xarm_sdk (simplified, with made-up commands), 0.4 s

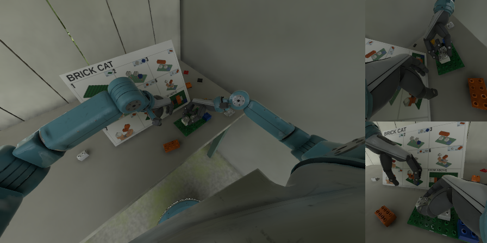R 468 -187 51, -12 73 -67, 98 19 3, 15, tips 15 26 124, 15 66 125, 6 45 63. L 497 -95 80, 0 1 -100, -57 82 1, 53, tips 15 -13 125, 21 -81 125, 4 -80 125. Base. Camera 184 -31 486, 53 -25 -81, -43 -90 0
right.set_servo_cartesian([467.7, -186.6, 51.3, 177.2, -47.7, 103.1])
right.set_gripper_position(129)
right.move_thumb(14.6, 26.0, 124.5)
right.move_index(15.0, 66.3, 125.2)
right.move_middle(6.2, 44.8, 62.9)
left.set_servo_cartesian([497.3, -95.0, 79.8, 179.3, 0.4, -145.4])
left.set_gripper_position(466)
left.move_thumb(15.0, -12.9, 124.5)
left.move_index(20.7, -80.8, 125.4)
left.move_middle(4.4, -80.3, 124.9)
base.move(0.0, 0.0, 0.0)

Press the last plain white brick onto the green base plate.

right.set_servo_cartesian([464.8, -184.6, 39.4, 177.3, -47.7, 104.1])
right.set_gripper_position(4)
right.move_thumb(17.6, 50.0, 116.4)
right.move_index(18.4, 43.5, 117.3)
right.move_middle(6.2, 44.9, 63.0)
left.set_servo_cartesian([497.4, -95.0, 79.7, 179.3, 0.4, -145.4])
left.set_gripper_position(465)
left.move_thumb(15.1, -12.9, 124.6)
left.move_index(20.6, -80.5, 125.4)
left.move_middle(4.3, -80.1, 124.9)
base.move(0.0, -0.1, 0.0)
